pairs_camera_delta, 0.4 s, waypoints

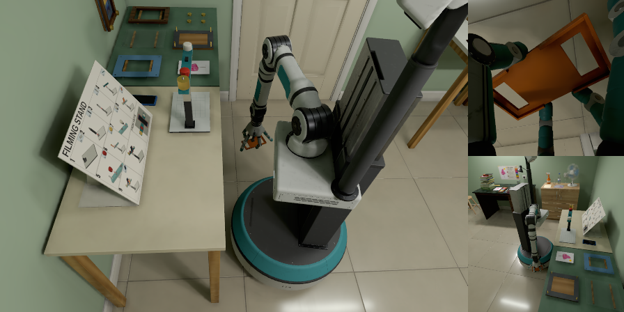R 112 -85 1741, -5 62 78, -42 -72 55, 65, tips 0 -43 146, 89 -29 145, 23 32 146, -23 31 146, -100 -33 140. Base. Camera 1647, 5 -62 -78

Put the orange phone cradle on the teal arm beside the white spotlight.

position x=+5 y=-63 z=-79 grip=-16 thumb thumb_x=+0 thumb_y=+32 thumb_z=-13 index index_x=+1 index_y=-1 index_z=-1 middle middle_x=+6 middle_y=-24 middle_z=-7 ring ring_x=-4 ring_y=-26 ring_z=-8 little little_x=+0 little_y=+0 little_z=+0 | base forward=+0 left=+0 turn_left=+0.0
